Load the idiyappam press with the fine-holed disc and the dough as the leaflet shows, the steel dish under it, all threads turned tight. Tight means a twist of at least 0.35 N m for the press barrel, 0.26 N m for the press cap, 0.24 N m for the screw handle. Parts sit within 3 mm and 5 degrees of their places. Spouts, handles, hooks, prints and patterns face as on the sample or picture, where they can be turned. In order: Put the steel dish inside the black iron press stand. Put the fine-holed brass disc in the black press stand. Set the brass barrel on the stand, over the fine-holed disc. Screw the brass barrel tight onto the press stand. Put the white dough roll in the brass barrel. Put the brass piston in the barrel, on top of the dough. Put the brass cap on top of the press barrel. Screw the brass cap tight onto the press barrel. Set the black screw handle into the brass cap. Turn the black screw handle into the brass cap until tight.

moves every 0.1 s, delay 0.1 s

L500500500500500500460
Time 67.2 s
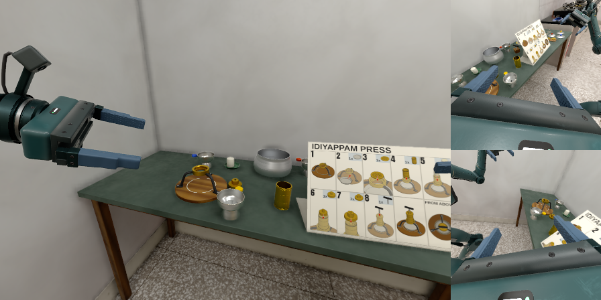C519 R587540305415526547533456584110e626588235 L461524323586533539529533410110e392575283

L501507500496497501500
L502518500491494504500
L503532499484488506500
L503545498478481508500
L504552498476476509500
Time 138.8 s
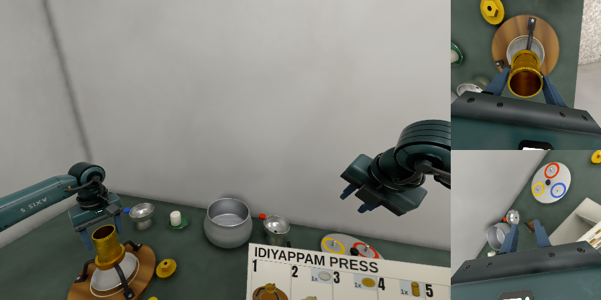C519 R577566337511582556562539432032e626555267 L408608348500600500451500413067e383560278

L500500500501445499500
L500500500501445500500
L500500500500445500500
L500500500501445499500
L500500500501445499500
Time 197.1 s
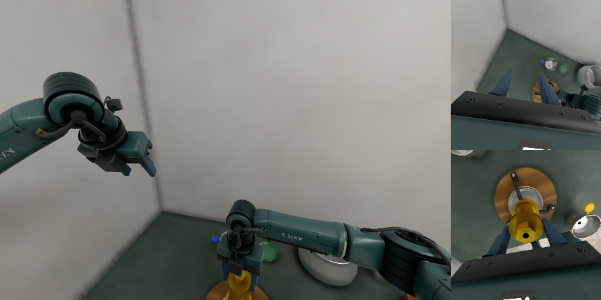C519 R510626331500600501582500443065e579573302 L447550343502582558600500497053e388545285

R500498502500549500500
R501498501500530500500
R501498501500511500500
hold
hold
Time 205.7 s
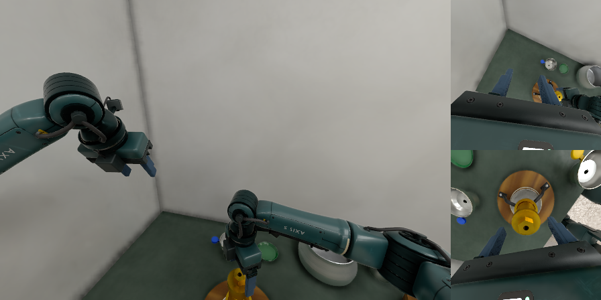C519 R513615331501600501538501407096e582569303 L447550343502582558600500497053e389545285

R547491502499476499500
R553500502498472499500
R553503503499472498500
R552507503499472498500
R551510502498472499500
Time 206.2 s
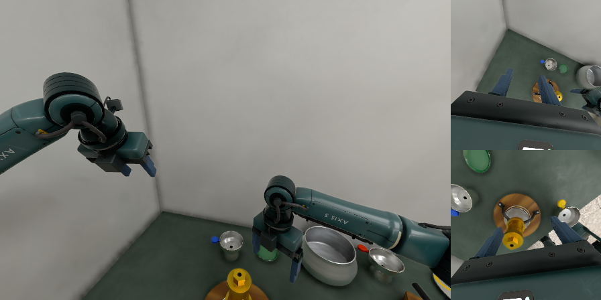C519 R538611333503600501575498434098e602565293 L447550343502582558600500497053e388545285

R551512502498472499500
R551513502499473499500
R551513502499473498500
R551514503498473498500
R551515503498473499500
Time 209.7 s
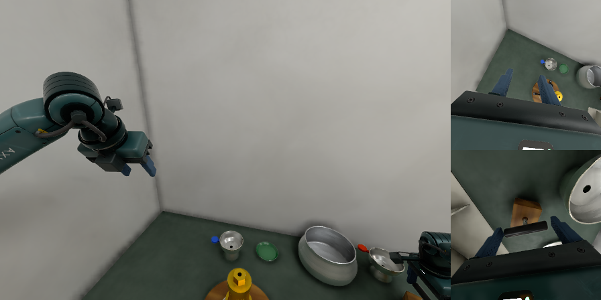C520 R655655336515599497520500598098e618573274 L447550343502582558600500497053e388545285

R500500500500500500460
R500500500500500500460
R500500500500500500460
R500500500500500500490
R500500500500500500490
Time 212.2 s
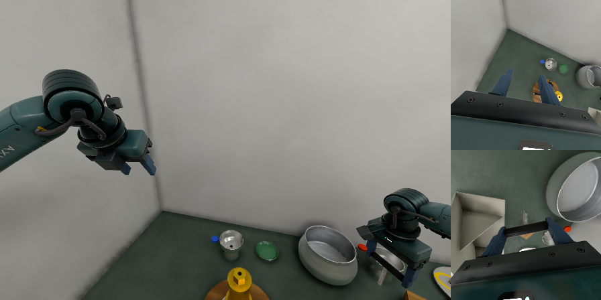C519 R608617334512599503470500595079e628557264 L447549343502582558600500497053e389544285

R451480499500486501500
R451481498500486501500
R451480499500485501500
R452480499500485501500
R452481498500485500500e484494524
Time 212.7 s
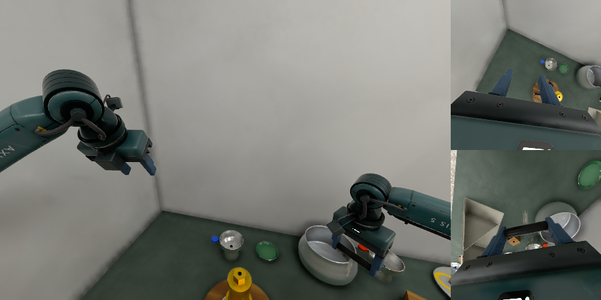C519 R580606334510599506445500583079e622556274 L447549343502582558600500497053e389544285

R451481498501485500500e482492525
R450482499501485500500
R450484499500485500500
R450486499500485500500
R449490498501485500500
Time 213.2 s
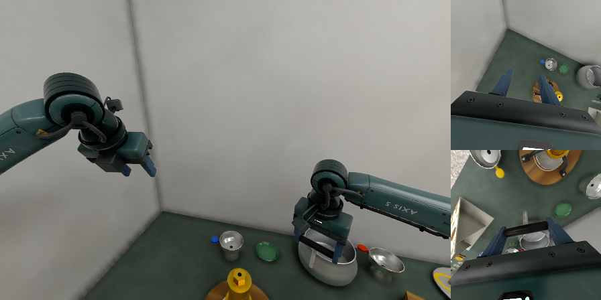C520 R553597333508599510423500564079e609553289 L447550343502582558600500497053e388545285

R448494498501484500500
R448498498501484500500
R448501499501484500500
R450504499501485500500
R454507498501486500500
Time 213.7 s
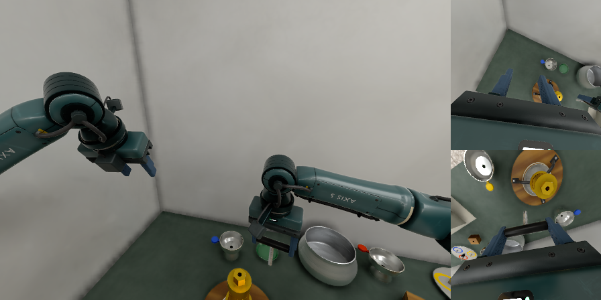C520 R525595332506599513408500539079e589553302 L447550343502582558600500497053e388545285

R465507498501489500500
R477505499501493500500
R489502500
R497501500
hold
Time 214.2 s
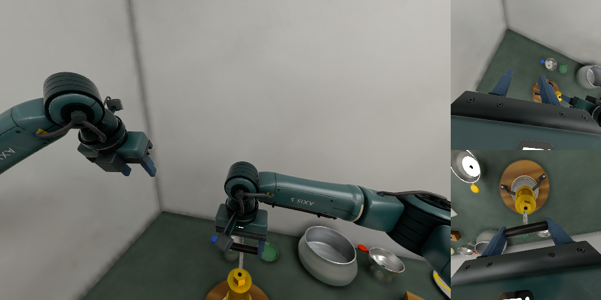C519 R511598331504599515403500525079e580553305 L447550343502582558600500497053e389545285

hold
R499506499500499500500
R499512499501498500500
R499515499
R500515500
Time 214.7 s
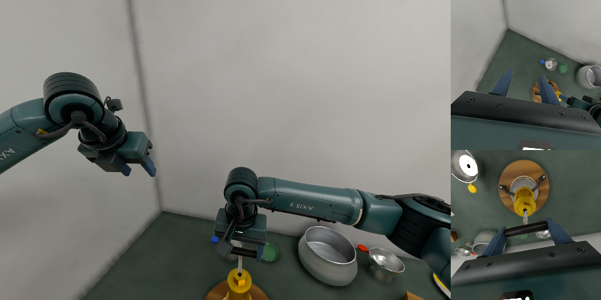C519 R510602331504599516403500524079e581556305 L447550343502582558600500497053e388545285

R500514500
R500512500
R500508499
hold
hold
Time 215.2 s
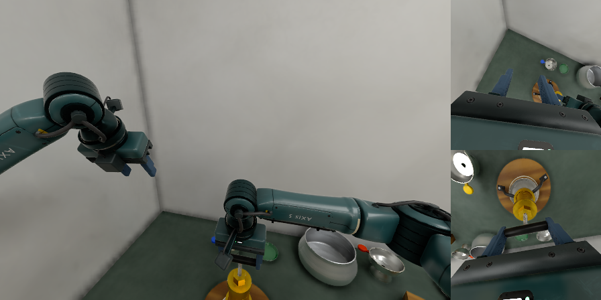C520 R510608331504599517403500524079e581558305 L447550343502582558600500497053e388545285

R499500498
R500501498
hold
hold
R500502498500500501519
hold
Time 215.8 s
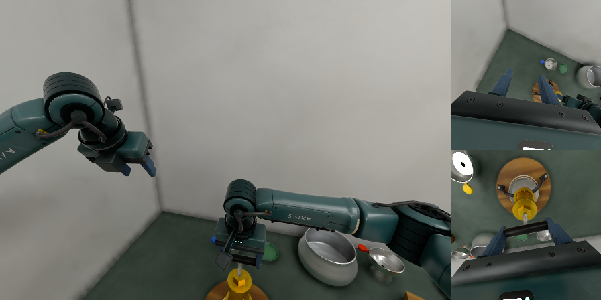C520 R510608331504599517403500524079e581558305 L447550343502582558600500497053e388545285

hold
R500499500500500500500
hold
hold
R500500500498500500500
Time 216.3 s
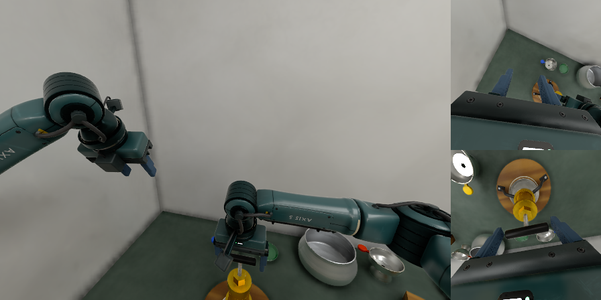C519 R510608331504599516403500524098e581558305 L447550343502582558600500497053e388545285

R500500501496500501500
R500500501493500502500
R500500501491500502500
R500500502491500502500
R500500501493500502500
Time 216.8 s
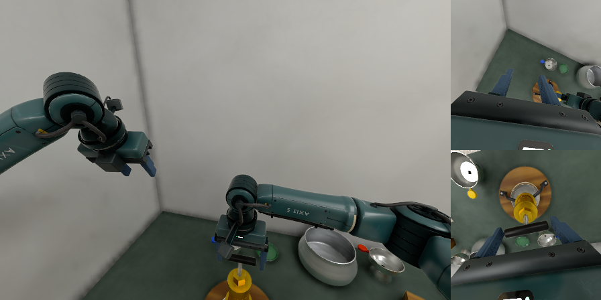C519 R510608332501600504403500524098e580559305 L447550343502582558600500497053e388545285

R500500500496500501500
hold
hold
R506500511
R513500520
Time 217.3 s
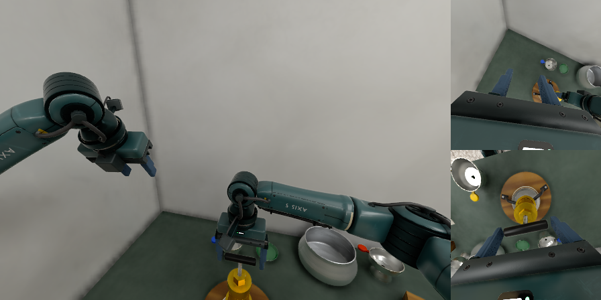C519 R511608334500600500403500524098e580559305 L447550343502582558600500497053e389545285

R525500518
R534500510
R536500496
R531500483
R522500477
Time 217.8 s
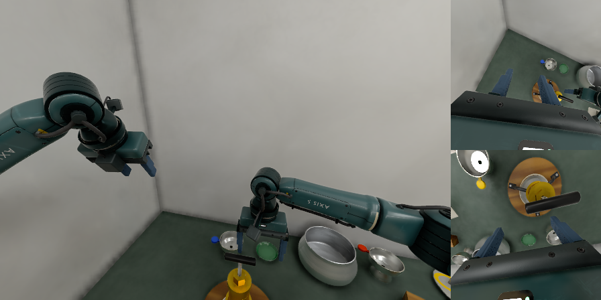C520 R527608335500600500403500524098e593559299 L447550343502582558600500497053e388545285

R513500475
R502500474
R492500474
R481500480
R474501489
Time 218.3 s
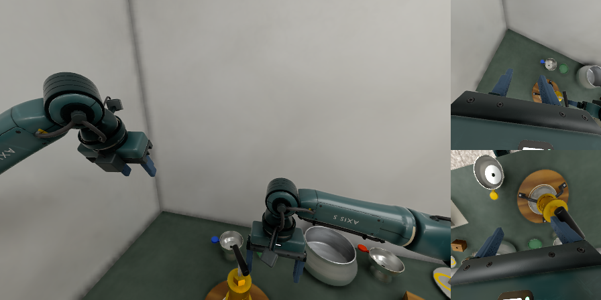C519 R527608322500600500403500524098e597560297 L447550343502582558600500497053e388545285

R473501502
R475501513
R483501522
R493500527
R506500527
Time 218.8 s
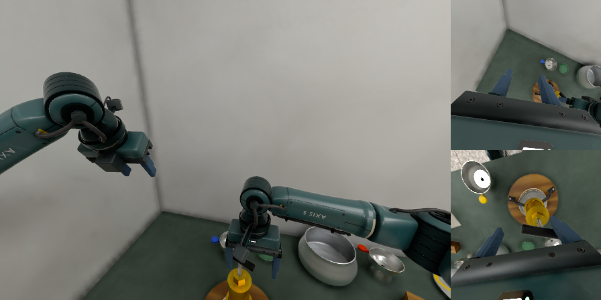C519 R516608329500600500403500524098e586560303 L447550343502582558600500497053e389545285

R516501523
R524501513
R528500502
R526500490
R520500481
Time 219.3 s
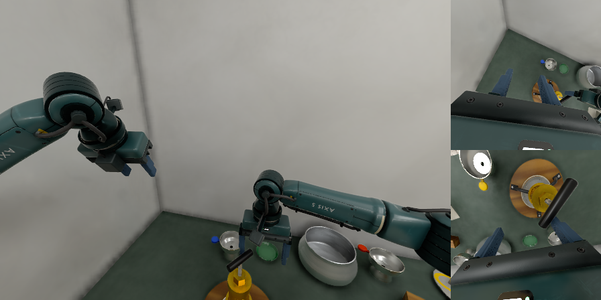C520 R528609334500600500403500524098e594560299 L447550343502582558600500497053e388545285

R509501475
R498501473
R487501476
R479501483
R473501494
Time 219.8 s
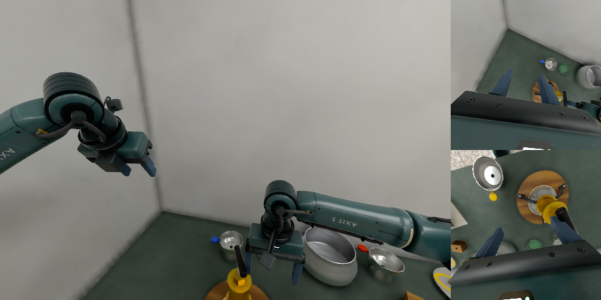C519 R526609322500600500403500524098e596561298 L447550343502582558600500497053e388545285

R473500505e476498513
R477500516e476497512
R486500524e481496509
R499501528
R510501527
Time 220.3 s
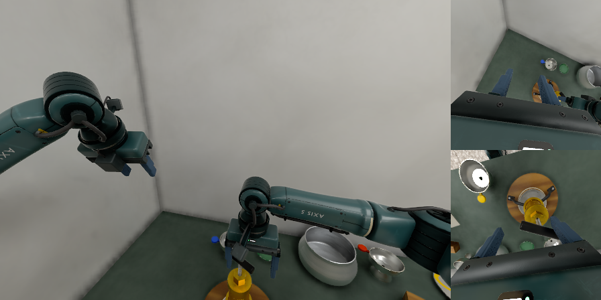C519 R517609330500600500403500524098e586559303 L447550343502582558600500497053e389545285

R519501519
R525500510
R527500498
R525501487
R516501478
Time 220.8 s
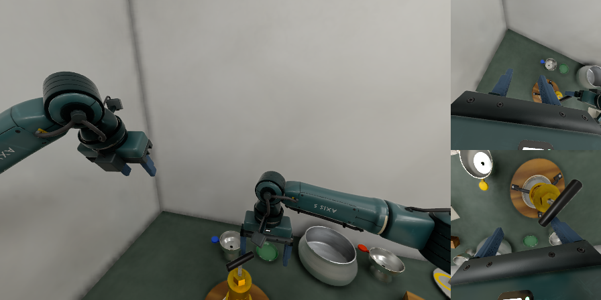C520 R529610333500600500403500524098e595559298 L447550343502582558600500497053e388545285

R506500473
R494500474
R484500478
R476501487
R472501497
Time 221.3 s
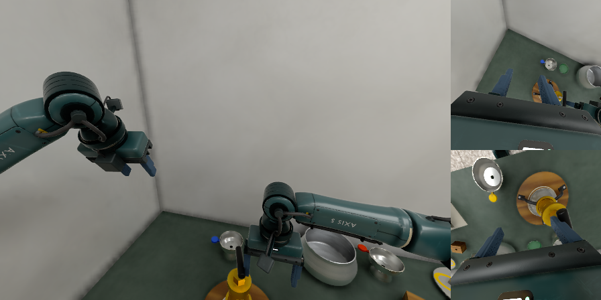C519 R525610322500600500403500524097e595560298 L447550343502582558600500497053e388545285

R474501509
R480501520
R491501526
R502500528
R513500524
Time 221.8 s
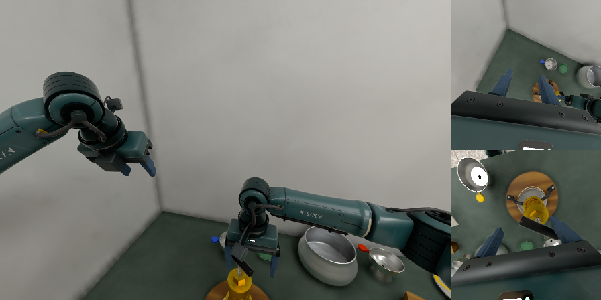C519 R517610331500600500403500524098e586560303 L447550343502582558600500497053e389545285

R522500517
R527501505
R527501494
R522501484
R514500476
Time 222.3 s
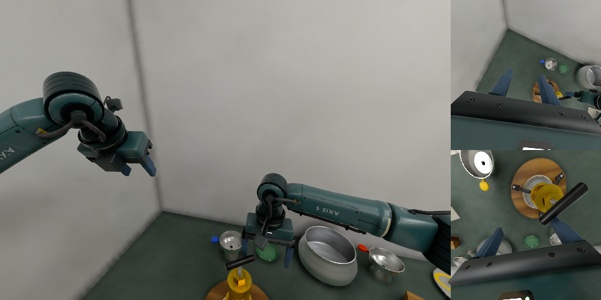C520 R530611332500600500403500524098e596560298 L447550343502582558600500497053e388545285

R502500473
R490501474
R480501481
R474501489
R474500500
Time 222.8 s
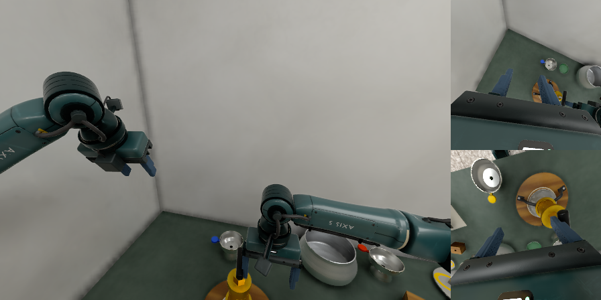C519 R524611321500600500403500524097e594561298 L447550343502582558600500497053e388545285

R477500508
R485500512
R492501511
R496500506
hold
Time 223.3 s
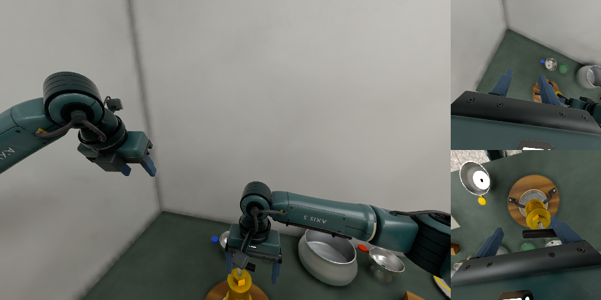C519 R516611326500600500403500524098e587561302 L447550343502582558600500497053e388545285

hold
hold
R491501501500505500500
R482501502500509500500
R483501505500510499500
R489500509500510500500
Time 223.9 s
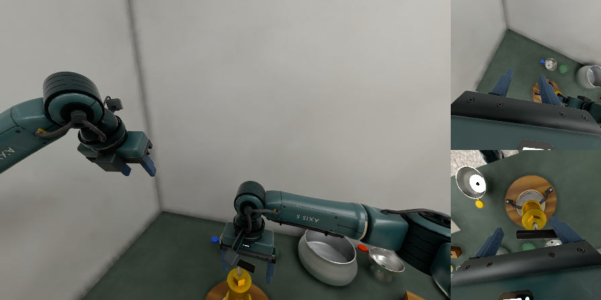C520 R511611326500600500405500532098e582561304 L447550343502582558600500497053e389545285

R497500513500510500500
R502500514500510500500
R502500509
hold
hold
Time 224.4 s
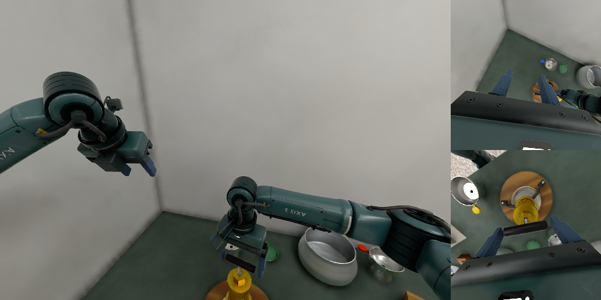C520 R510611332500600500411500546098e580561305 L447550343502582558600500497053e389545285

R501500500500500500460
R501500500500500500460
R500500500500500500460
R500500500500500500460
R499500500500500500490
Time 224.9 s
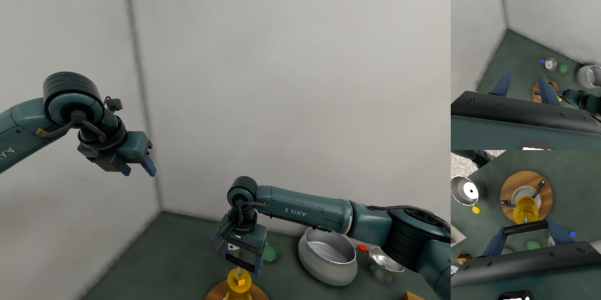C519 R511611332500600500411500546079e580561305 L447550343502582558600500497053e388545285

R499500500500500500490
R499500500500502500490
R499500500500513500500
R499500500500526500500
R499500500500540499500
R499500500500550499500
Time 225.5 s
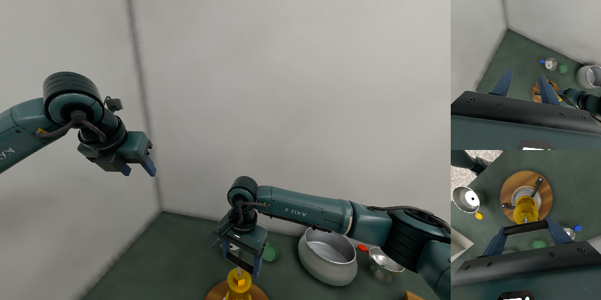C519 R511611332500600500427500568079e580562305 L447550343502582558600500497053e388545285

R498500501500555499500
R498500501500556499500
R498500502499556498500
R497499503499556498500
R497499504499556499500
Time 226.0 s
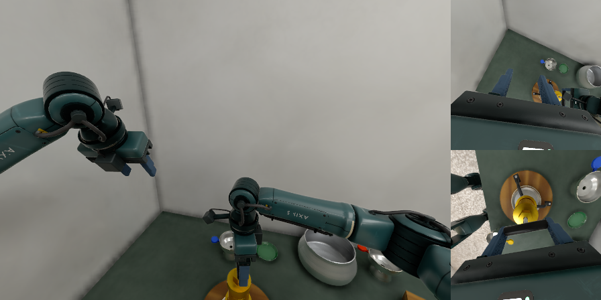C519 R511611331500600501519499598079e580564305 L447550343502582558600500497053e388545285

R497499505499556500500
R497499505500557500500
R498499506500557500500
R499499507500556500500
R499499507500555499500
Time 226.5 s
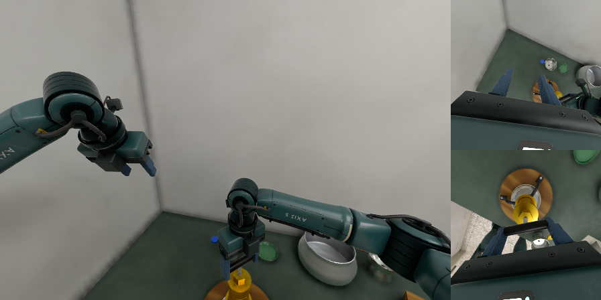C519 R510612330500600500594500534079e579567304 L447550343502582558600500497053e388545285

R500499508500547499500
R501498508501535499500
R502498508501521499500
R502498508
hold
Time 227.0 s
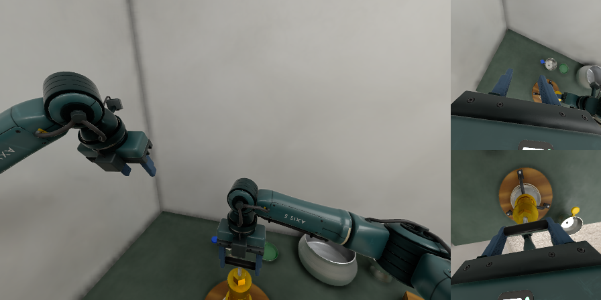C519 R510612330499600499597501476079e579568304 L447550343502582558600500497053e389545285

hold
R502498508501506499519
hold
hold
hold
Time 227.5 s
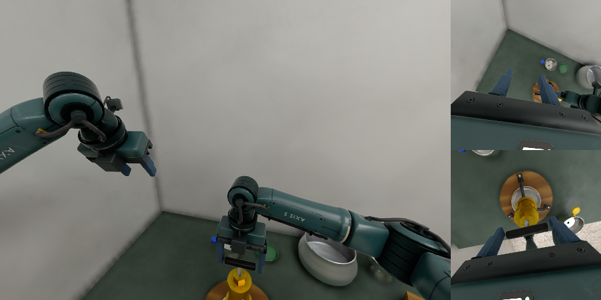C520 R510611332500600500596500472098e579568303 L447550343502582558600500497053e388545284

hold
hold
hold
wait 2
R500492500
R501483500e502487502
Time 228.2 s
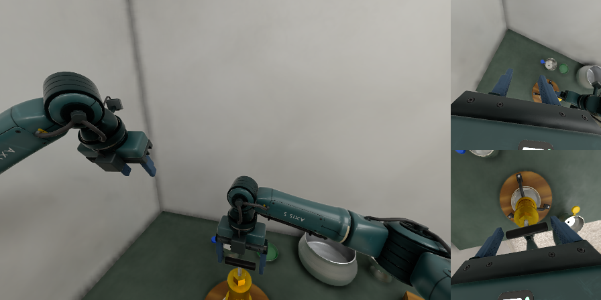C520 R510610332500600500596500471098e579567304 L447550343502582558600500497053e388545285

R506473500503500500500e510477501
R514469500506500501500e517477498
R527477499510500503500
R538488499515500504500
R541494499516500504500
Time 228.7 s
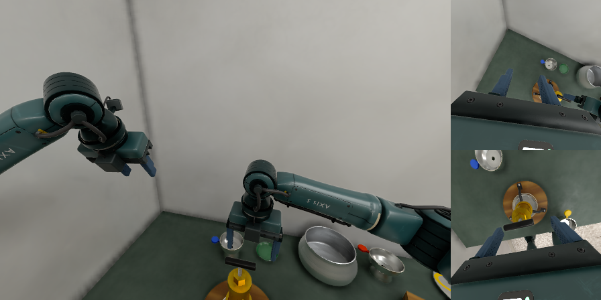C520 R521598331496599516595508471098e593559300 L447550343502582558600500497053e389545285

R536495499515500503500
R527497500511500502500
R517498500507500501500
R509499500
hold
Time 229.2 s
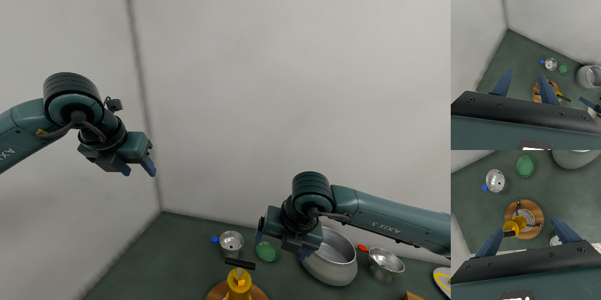C519 R534596331493594533595517474098e608560289 L447550343502582558600500497053e388545285

R500500500500500500500
hold
hold
hold
hold
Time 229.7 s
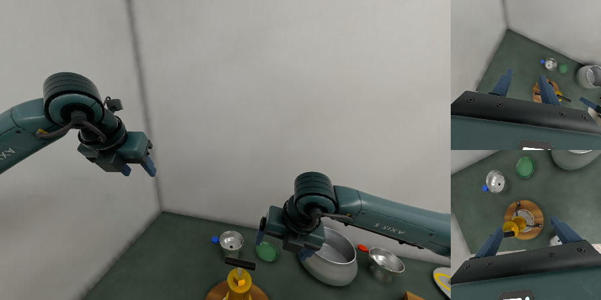C519 R534596331493594533595517474098e608560289 L447550343502582558600500497053e388545285

hold
hold
hold
hold
hold
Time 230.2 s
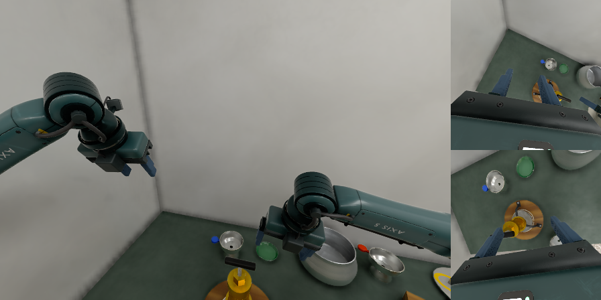C519 R534596331493594533595517474098e608560289 L447550343502582558600500497053e388545285

done
